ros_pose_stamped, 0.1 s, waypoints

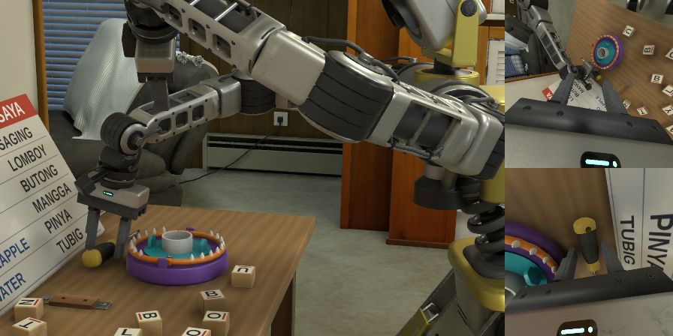R 606 -55 26, 19 -6 -98, 94 -28 20, 44. L 480 148 341, 0 -67 -74, 0 74 -67, 52. Base. Camera 366 1322 522, -1 -97 -25, -100 1 1
right_pose: {position: {x: 0.6061, y: -0.0553, z: 0.0261}, orientation: {x: 0.796, y: 0.596, z: 0.060, w: 0.083}}
right_gripper: {position: 0.0444}
left_pose: {position: {x: 0.4797, y: 0.1485, z: 0.3412}, orientation: {x: -0.002, y: -0.933, z: 0.359, w: 0.000}}
left_gripper: {position: 0.0518}
base: {forward: 0.0000, left: 0.0000, turn_left: 0.000}

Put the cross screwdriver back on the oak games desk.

right_pose: {position: {x: 0.5992, y: -0.0531, z: 0.0646}, orientation: {x: 0.796, y: 0.596, z: 0.060, w: 0.083}}
left_pose: {position: {x: 0.4797, y: 0.1477, z: 0.3410}, orientation: {x: -0.001, y: -0.934, z: 0.356, w: 0.003}}
base: {forward: 0.0000, left: 0.0000, turn_left: -0.001}
